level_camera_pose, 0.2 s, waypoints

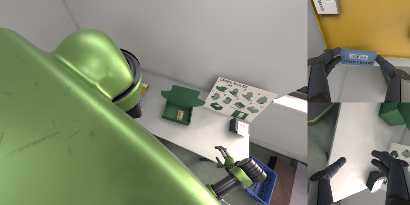R 436 777 19, -3 82 58, -4 -58 82, 60, tips 0 -39 145, 12 38 147, -12 38 146. L -243 834 665, -13 98 12, -51 4 -86, 80, tips 0 48 145, 12 -49 146, -12 -49 147. Base. Head 52 62. Camera 899, 0 88 47, 100 0 0
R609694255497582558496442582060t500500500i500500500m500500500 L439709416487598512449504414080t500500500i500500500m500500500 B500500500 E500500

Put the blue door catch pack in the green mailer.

R609694255497582558496442581060 L439696417488596526439514422065t500491500i500509500m500510500
